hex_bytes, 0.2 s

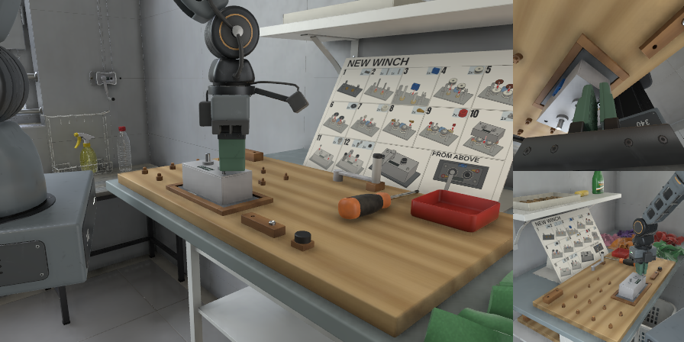R -38 128 587, -1 100 0, 1 0 -100, 8. Camera 219, 0 24 97, 100 0 0

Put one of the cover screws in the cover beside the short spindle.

80180182D800800800FFF
